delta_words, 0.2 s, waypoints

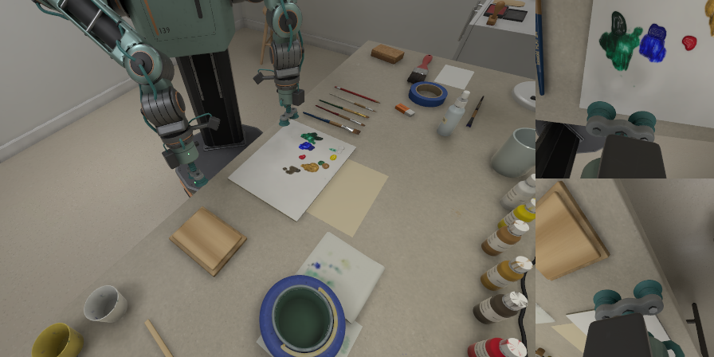R -206 500 417, 16 95 -25, -58 30 76, 40. L 30 513 643, 3 99 -17, -62 -11 -78, 40. Camera 564, -5 77 63, 100 7 0

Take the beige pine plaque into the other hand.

R left 4 down 2 near 24 tipnear 5 tipright 2 L right 0
